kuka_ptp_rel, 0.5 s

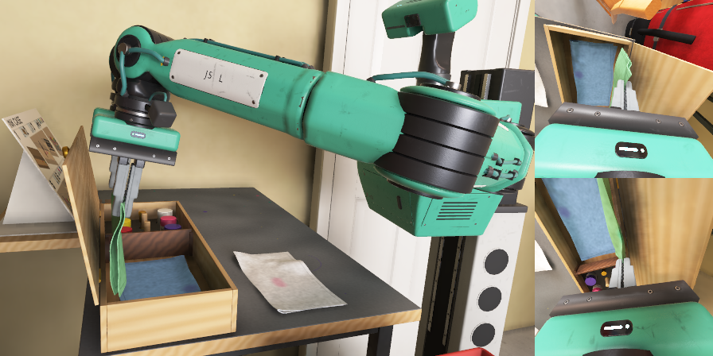R joints 108 -10 -107 44 110 -82 133, 730 121 183, 17 3 -99, 97 16 17, 2. L joints 99 43 -85 83 87 -94 -40, 701 288 183, 18 2 -98, 97 16 18, 2. Torso joints 557. Base. Camera 632 881 351, -22 -96 -20, -98 21 6

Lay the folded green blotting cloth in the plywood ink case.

R: PTP_REL {A1 -2.84, A2 -1.03, A3 -0.31, A4 -2.45, A5 -1.45, A6 1.09, A7 -1.13}
R: GRIP(0.0)
L: PTP_REL {A1 -2.40, A2 -0.63, A3 -0.43, A4 -1.52, A5 -1.23, A6 1.75, A7 -1.31}
L: GRIP(1.6)
